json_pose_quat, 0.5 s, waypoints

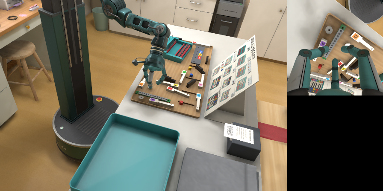R 523 -49 870, 0 0 -100, -29 96 0, 40, tips 0 -28 152, 24 14 153, -24 14 153. Base. Camera 967 -857 1575, -39 65 -65, 82 56 7
{"arm": {"position": [0.523, -0.049, 0.870], "rotation": [0.002, 0.145, -0.989, 0.000], "gripper": 0.040, "thumb": [0.000, -0.028, 0.152], "index": [0.024, 0.014, 0.153], "middle": [-0.024, 0.014, 0.153]}, "base": [0.000, 0.000, 0.000]}

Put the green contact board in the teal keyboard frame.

{"arm": {"position": [0.516, -0.048, 0.828], "rotation": [-0.010, 0.144, -0.987, 0.072], "thumb": [0.000, -0.027, 0.152], "index": [0.025, 0.014, 0.153], "middle": [-0.025, 0.015, 0.153]}}
